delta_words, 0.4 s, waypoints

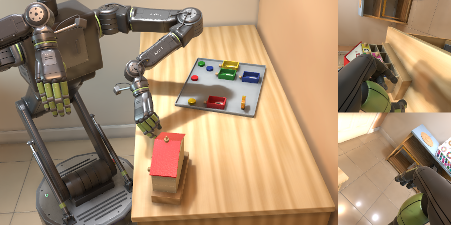R -314 640 914, 0 100 1, 28 1 -96, 96, tips 15 -12 123, 21 106 124, 4 106 125, -13 107 122, -28 104 102. L -84 920 1097, 56 82 -14, 28 -3 96, 21, tips 15 -22 124, 16 -71 125, 6 -43 73, -10 -40 65, -21 -39 59. Base. Camera 1000, -3 61 79, 100 4 0

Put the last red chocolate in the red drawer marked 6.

R right 1 away 1 tipaway 0 L right 50 down 10 away 139 tipaway 5 cw 6 tipleft 10 open 5t499503500i499496500m500500501r500500501l500500501 B500500500
